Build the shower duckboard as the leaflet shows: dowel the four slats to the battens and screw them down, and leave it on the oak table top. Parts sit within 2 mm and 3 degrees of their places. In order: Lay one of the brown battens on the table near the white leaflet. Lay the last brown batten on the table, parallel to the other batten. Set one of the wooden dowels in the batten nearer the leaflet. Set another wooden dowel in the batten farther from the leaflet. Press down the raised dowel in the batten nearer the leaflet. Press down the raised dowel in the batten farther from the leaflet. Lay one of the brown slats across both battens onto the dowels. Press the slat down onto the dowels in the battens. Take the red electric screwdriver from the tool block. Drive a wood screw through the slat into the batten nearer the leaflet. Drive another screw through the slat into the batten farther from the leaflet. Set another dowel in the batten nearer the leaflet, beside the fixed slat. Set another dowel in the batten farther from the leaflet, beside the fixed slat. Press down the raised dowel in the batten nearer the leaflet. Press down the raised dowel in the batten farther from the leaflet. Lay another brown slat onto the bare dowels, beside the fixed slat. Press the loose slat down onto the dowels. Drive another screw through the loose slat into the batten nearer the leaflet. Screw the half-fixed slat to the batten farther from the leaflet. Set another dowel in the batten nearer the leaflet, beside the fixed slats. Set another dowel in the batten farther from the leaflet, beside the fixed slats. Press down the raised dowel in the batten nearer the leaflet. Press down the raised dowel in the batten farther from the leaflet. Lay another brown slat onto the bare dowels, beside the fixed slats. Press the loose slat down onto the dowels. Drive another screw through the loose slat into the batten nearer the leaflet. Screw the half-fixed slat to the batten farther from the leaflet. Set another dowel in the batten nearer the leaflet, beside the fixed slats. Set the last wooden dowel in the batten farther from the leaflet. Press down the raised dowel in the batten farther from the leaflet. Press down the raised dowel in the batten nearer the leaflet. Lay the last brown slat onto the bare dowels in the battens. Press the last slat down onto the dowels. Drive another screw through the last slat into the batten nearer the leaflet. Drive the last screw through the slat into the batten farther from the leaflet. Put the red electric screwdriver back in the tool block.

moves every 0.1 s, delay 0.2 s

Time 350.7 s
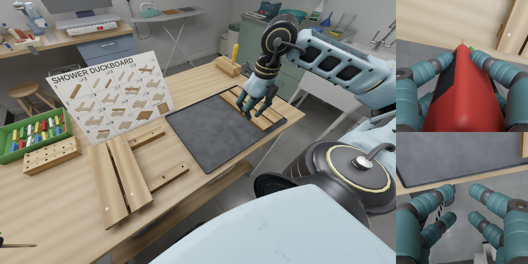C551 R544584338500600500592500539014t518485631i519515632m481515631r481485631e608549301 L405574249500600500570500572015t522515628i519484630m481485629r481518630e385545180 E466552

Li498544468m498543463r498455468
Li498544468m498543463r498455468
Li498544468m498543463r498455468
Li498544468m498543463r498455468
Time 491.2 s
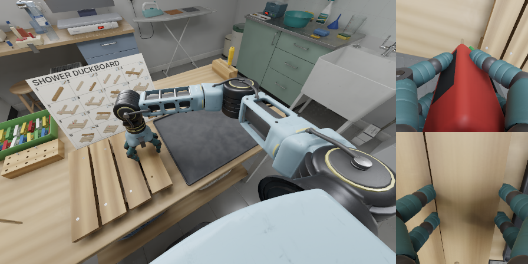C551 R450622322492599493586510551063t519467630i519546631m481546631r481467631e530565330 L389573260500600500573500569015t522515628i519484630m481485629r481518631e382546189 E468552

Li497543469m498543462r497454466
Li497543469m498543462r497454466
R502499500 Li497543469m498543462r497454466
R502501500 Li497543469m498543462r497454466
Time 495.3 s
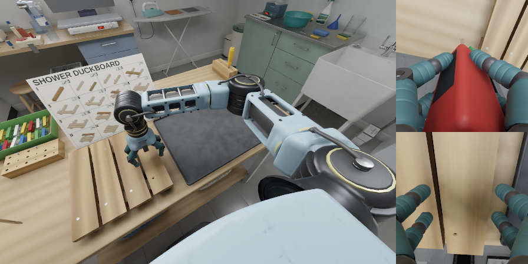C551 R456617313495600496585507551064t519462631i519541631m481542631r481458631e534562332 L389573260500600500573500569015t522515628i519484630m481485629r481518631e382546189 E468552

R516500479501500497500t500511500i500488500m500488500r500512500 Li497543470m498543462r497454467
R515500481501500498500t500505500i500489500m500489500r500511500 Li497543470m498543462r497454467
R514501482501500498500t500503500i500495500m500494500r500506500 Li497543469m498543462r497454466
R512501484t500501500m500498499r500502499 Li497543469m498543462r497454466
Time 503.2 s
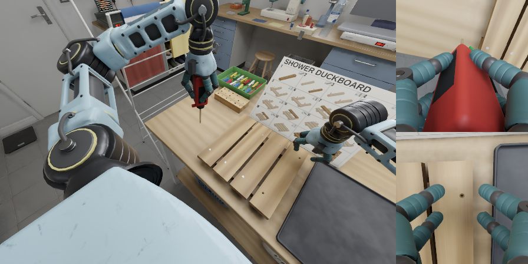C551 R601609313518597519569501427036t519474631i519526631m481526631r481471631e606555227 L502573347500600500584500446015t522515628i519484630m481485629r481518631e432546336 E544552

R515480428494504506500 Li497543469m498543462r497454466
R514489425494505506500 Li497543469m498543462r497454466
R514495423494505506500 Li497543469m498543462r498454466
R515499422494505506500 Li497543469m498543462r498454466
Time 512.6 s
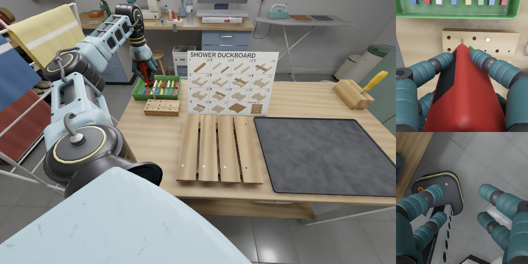C551 R617601236500600500556500417036t519474631i519526631m481526631r481474631e607552160 L442591406501600500600499498015t522515628i519484630m481485629r481518631e424550333 E544552

L499495499i498543469m498543462r498454466
L499488499i498543469m498543462r498454466
L500481499i498543469m498543462r498454466
L500477498i498543469m498543462r498454466
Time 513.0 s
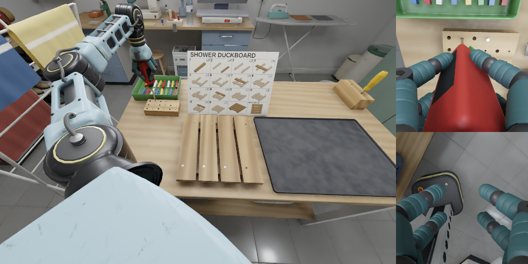C551 R617601236500600500556500417036t519474631i519526631m481526631r481474631e607552160 L441591406501600499600499498015t522515628i519484630m481485629r481518631e425550333 E544552

L501476497i498543469m498543462r498454466
L500477497i498543469m498543462r498454466
L500479498i498543469m498543462r498454466
L500482499i498543469m498543462r498454466e507493503
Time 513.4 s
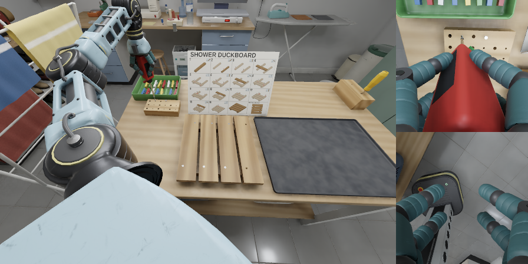C551 R617601236500600500556500417036t519474631i519526631m481526631r481474631e607552160 L441584406501600499600499497015t522515628i519484630m481485629r481518631e426549333 E544552

Li498543469m498543462r498454466e505494502
L500493498i498543469m498543462r498454466
Li498543469m498543462r498454466
Li498543469m498543462r498454466
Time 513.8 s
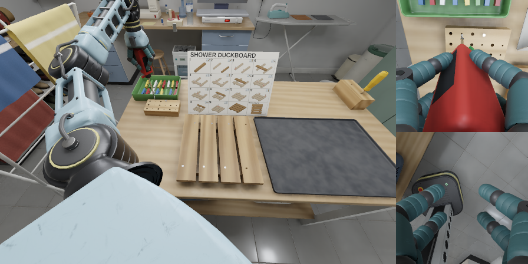C551 R617601236500600500556500417036t519474631i519526631m481526631r481474631e607552160 L441579406501600499600499497015t522515628i519484630m481485629r481518631e428547334 E544551

Li498543469m498543462r498454466
L503497497i498543469m498543462r498454466
L514493493i498543469m498543462r498454466
L528487487i498543469m498543462r498454466
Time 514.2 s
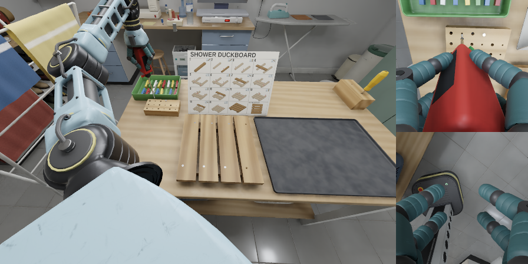C551 R617601236500600500556500417036t519474631i519526631m481526631r481474631e607552160 L442578405501600499600499497015t522515628i519484630m481485629r481518631e428547334 E544552

L544479481i498543469m498543462r498454466
L555474476i498543469m498543462r498454466
L563472473i498543469m498543462r498454466e513490506
L566473471i498543469m498543462r498454466e517485508
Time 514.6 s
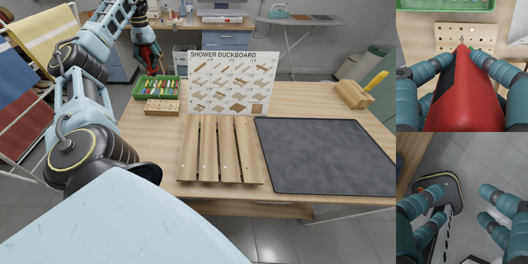C551 R617601236500600500556500417036t519474631i519526631m481526631r481474631e607552160 L455573401501600500600499497015t522515628i519484630m481485629r481518631e428546334 E544552

L568476471i498543469m498543462r498454466e521484508
L569481470i498543469m498543462r498454466e524485509
L570488470i498543469m498543462r498454466
L571493470i498543469m498543462r498454466
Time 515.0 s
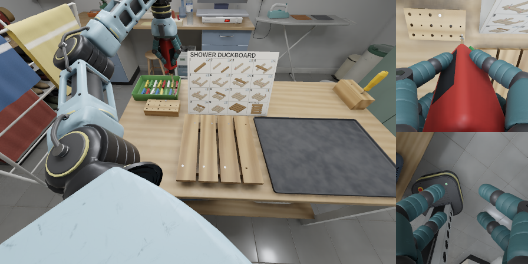C551 R616601236500600500556500417036t519474631i519526631m481526631r481474631e607552160 L478565391500600500600500497015t522515628i519484630m481485629r481518631e434542337 E544552

L571497470i498543469m498543462r498454466
L571498469499501499500i498543469m498543462r498454466
L571500469i498543469m498543462r498454466
L571502469i498543469m498543462r498454466e545488504
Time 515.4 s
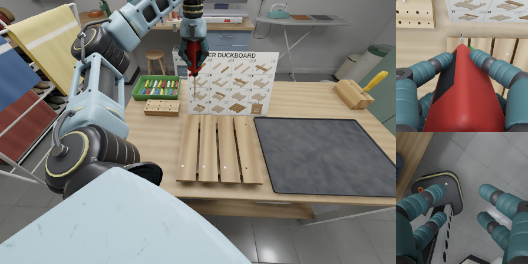C551 R616601236500600500556500417036t519474631i519526631m481526631r481474631e607552160 L503564382500600499600500497015t522515628i519484630m481485629r481518631e446539341 E544552

L571507470i498543469m498543462r498454466e546488501
L569512471i498543469m498543462r498454466e548491499
L568517471i498543469m498543462r498454466
L565520473i498543469m498543462r498454466
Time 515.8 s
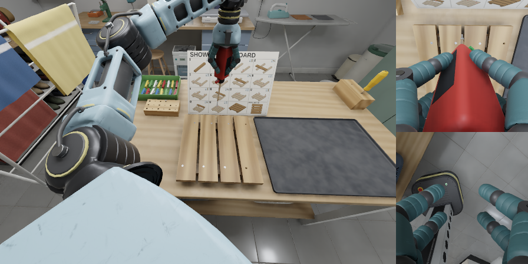C551 R616601236500600500556500417036t519474631i519526631m481526631r481474631e607552160 L525566373500600499600500496015t522515628i519484630m481485629r481518631e457536342 E544552

L558519475i498543469m498543462r498454466
L549517479i498543469m498543462r498454466
L536512484i498543469m498543462r498454466
L525508488i498543469m498543462r498454466
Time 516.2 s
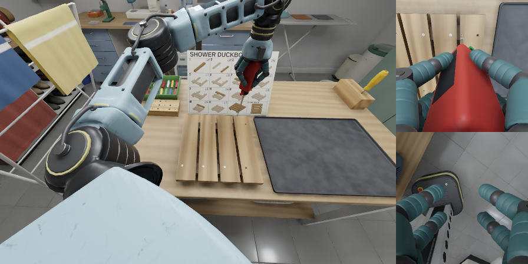C551 R616601236500600500556500417036t519474631i519526631m481526631r481474631e606552160 L547573364500600498600500497015t522515628i519484630m481485629r481518631e474536341 E544552

L513503493i498543469m498543462r498454466
Li498543469m498543462r498454466
Li498543469m498543462r498454466
Li498543469m498543462r498454466
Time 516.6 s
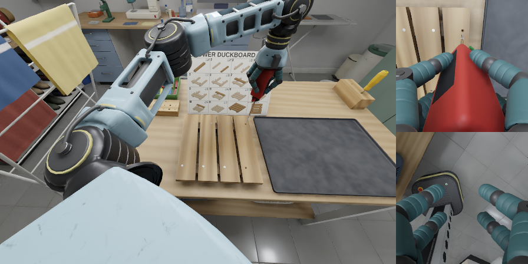C551 R616601236500600500556500417036t519474631i519526631m481526631r481474631e606552160 L556576360500600498600499497015t522515628i519484630m481485629r481518631e484537338 E544552

Li498543469m498543462r498454466
Li498543469m498543462r498454466
Li498543469m498543462r498454466
L497499500i498543469m498543462r498454466
Li498543469m498543462r498454466
Li498543469m498543462r498454466
Li498543469m498543462r498454466
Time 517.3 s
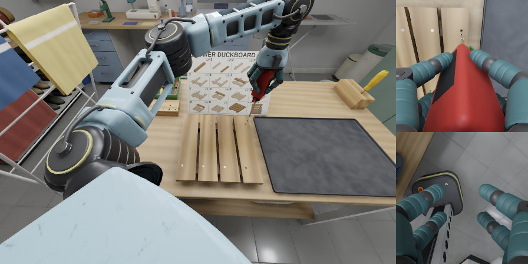C551 R616601236500600500556500417036t519474631i519526631m481526631r481474631e606552160 L556576361501600499600499497015t522515628i519484630m481485629r481518631e483537339 E544552

Li498543469m498543462r498454466
Li498543469m498543462r498454466
Li498543469m498543462r498454466
L498500500i498543469m498543462r498454466
L498504501i498543469m498543462r498454466
L499507502501500500500i498543469m498543462r498454466
L499508502i498543469m498543462r498454466
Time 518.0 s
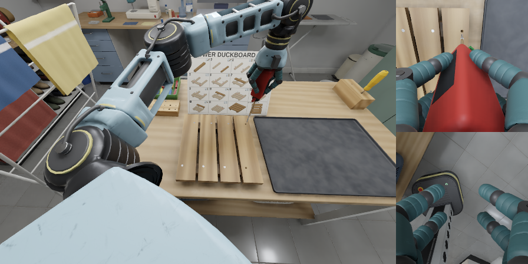C551 R616601236500600500556500417036t519474631i519526631m481526631r481474631e606552160 L556576361501600499600499497015t522515628i519484630m481485629r481518631e483537339 E544552

L499506501i498543469m498543462r498454466
Li498543469m498543462r498454466
Li498543469m498543462r498454466
Li498543469m498543462r498454466
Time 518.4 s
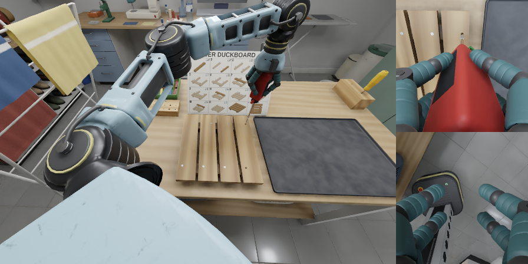C551 R616601236500600500556500417036t519474631i519526631m481526631r481474631e606552160 L556579362501600499600499497015t522515628i519484630m481485629r481518631e483538339 E544552

Li498543469m498543462r498454466
Li498543469m498543462r498454466
L499500499i498543469m498543462r498454466
L499502499i498543469m498543462r498454466
L499504499i498543469m498543462r498454466
L499505499i498543469m498543462r498454466
L498504499i498543469m498543462r498454466
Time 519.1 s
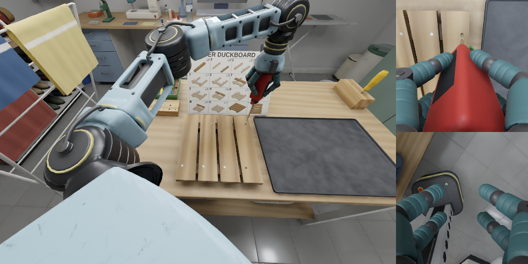C551 R616601236500600500556500417036t519474631i519526631m481526631r481474631e606552160 L556580362501600499600499497015t522515628i519484630m481485629r481518631e483539339 E544552

Li498543469m498543462r498454466
Li498543469m498543462r498454466
Li498543469m498543462r498454466
Li498543469m498543462r498454466
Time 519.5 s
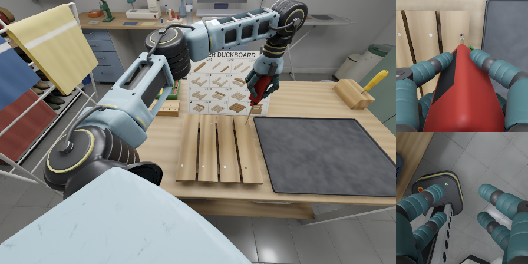C551 R616601236500600500556500417036t519474631i519526631m481526631r481474631e606552160 L556582362501600499600499497015t522515628i519484630m481485629r481518631e483539339 E544552

Li498543469m498543462r498454466
L499501500i498543469m498543462r498454466
L498505500i498543469m498543462r498454466
L498509499i498543469m498543462r498454466
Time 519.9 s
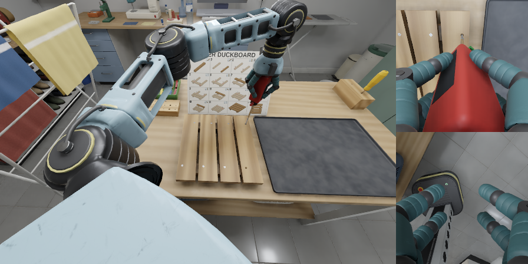C551 R616601236500600500556500417036t519474631i519526631m481526631r481474631e606552160 L556582362501600499600499497015t522515628i519484630m481485629r481518631e483539339 E544552

L498510499i498543469m498543462r498454466
L498509499i498543469m498543462r498454466
L498507500i498543469m498543462r498454466
L498506500i498543469m498543462r498454466
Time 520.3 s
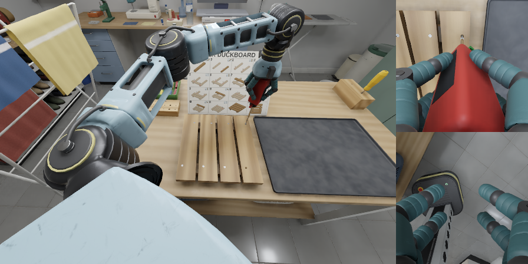C551 R616601236500600500556500417036t519474631i519526631m481526631r481474631e606552160 L556585362501600499600499497015t522515628i519484630m481485629r481518631e482541340 E544552

L499508500i498543469m498543462r498454466
L499510500i498543469m498543462r498454466
L499511501i498543469m498543463r498454466
Lt496471483i500544466m500542468r500454464
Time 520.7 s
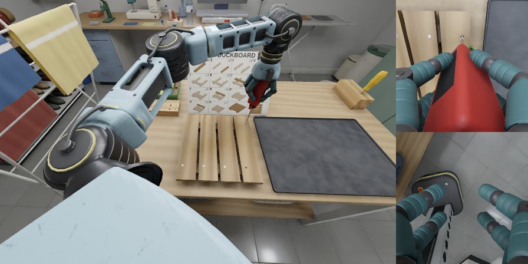C551 R616601236500600501556501417036t519474631i519526631m481526631r481474631e607552161 L556586362501600500600499497015t523515628i519484630m481486629r481518631e483542341 E544552

L499511502
L499512501
hold
hold
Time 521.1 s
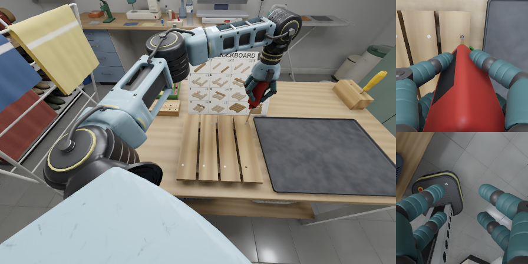C551 R617601237500600501556501417036t519474631i519526631m481526631r481474631e607552161 L556586363502600500600498497015t522515628i519484629m481485629r481518630e483542341 E544552

L498512501
hold
hold
L499512502
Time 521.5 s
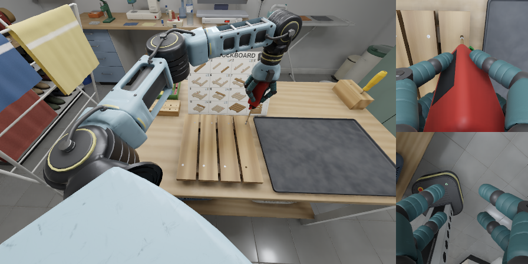C551 R617601237500600501556501417036t519474631i519526631m481526631r481474631e607552161 L556587363501600500600499497015t522515628i519484629m481485629r481518630e483542341 E544552

hold
hold
L498512501
hold
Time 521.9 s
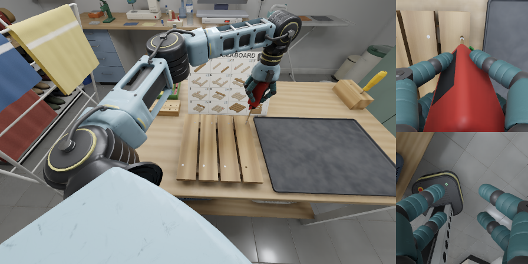C551 R617601237500600501556501417036t519474631i519526631m481526631r481474631e607552161 L556587363501600500600499497015t522515628i519484629m481485629r481518630e483542341 E544552

hold
L499512501
hold
hold
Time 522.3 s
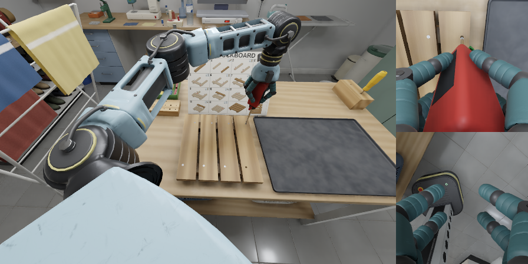C551 R617601237500600501556501417036t519474631i519526631m481526631r481474631e607552161 L556588363501600500600499497015t522515628i519484629m481485629r481518630e483542341 E544552

L498512501
hold
L498512501
hold
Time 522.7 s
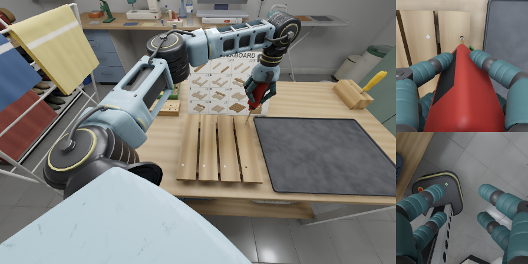C551 R617601237500600501556501417036t519474631i519526631m481526631r481474631e607552161 L556588363501600500600499497015t522515628i519484629m481485629r481518630e483542341 E544552

hold
L499512501
hold
L498512501
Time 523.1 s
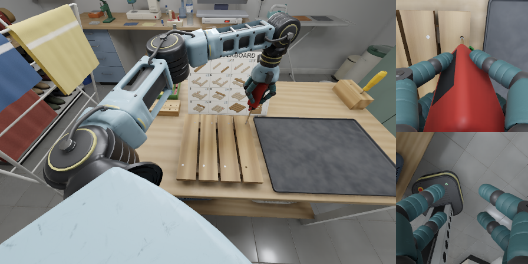C551 R617601237500600501556501417036t519474631i519526631m481526631r481474631e607552161 L556588363501600500600499498015t522515628i519484629m481485629r481518630e483543341 E544552

hold
L498512502
L499512501
L499512501
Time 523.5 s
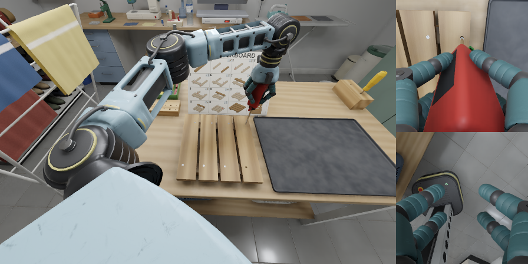C551 R617601237500600501556501417036t519474631i519526631m481526631r481474631e607552161 L556589363501600500600499498015t522515628i519484629m481485629r481518630e483543341 E544552

L499512501
hold
L498512501
L498512501
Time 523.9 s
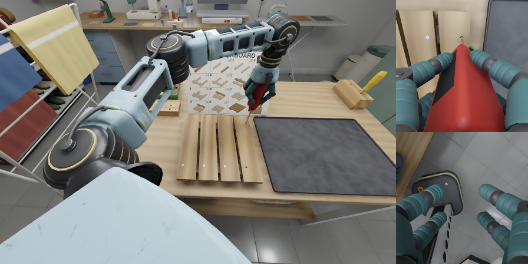C551 R617601237500600501556501417036t519474631i519526631m481526631r481474631e607552161 L556589363501600500600499498015t522515628i519484629m481485629r481518630e483543341 E544552

L498512501
L499512501
L499513501
hold
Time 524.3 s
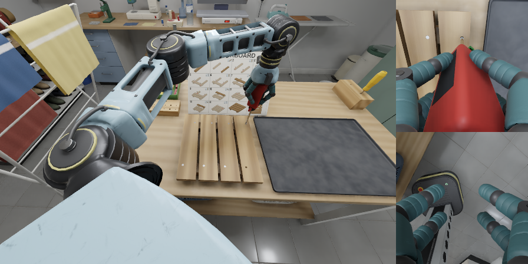C551 R617601237500600501556501417036t519474631i519526631m481526631r481474631e607552161 L556589363502600500600498498015t522515628i519484629m481485629r481518630e483543341 E544552

hold
hold
hold
hold
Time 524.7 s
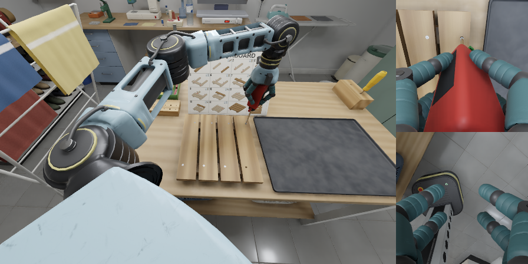C551 R617601237500600501556501417036t519474631i519526631m481526631r481474631e607552161 L556590363501600500600499498015t522515628i519484629m481486629r481518630e483543341 E544552

hold
hold
L498512501
hold
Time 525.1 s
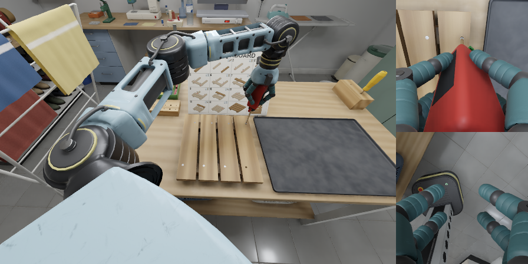C551 R617601237500600501556501417036t519474631i519526631m481526631r481474631e607552161 L556590363501600500600499498015t522515628i519484629m481486629r481518630e483543341 E544552

hold
L499512501
L499512501
hold
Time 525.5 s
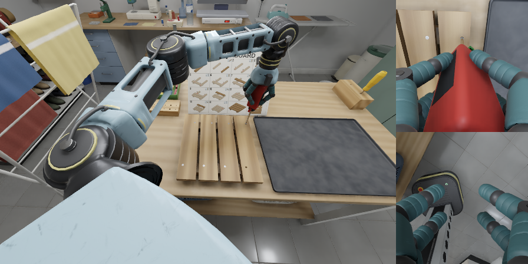C551 R617601237500600501556501417036t519474631i519526631m481526631r481474631e607552161 L556590363501600500600499498015t522515628i519484629m481486629r481518630e483543341 E544552

L498513501
hold
hold
L499513501
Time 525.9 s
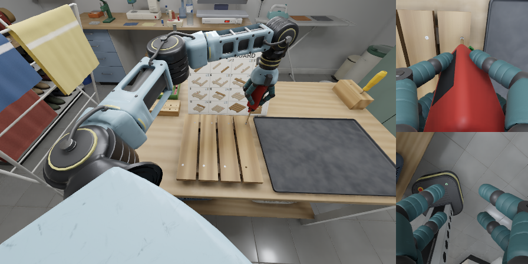C551 R617601237500600501556501417036t519474631i519526631m481526631r481474631e607552161 L556590363502600500600498498015t522515628i519484629m481486629r481518630e483544341 E544552

hold
L499513501
L499514501
hold
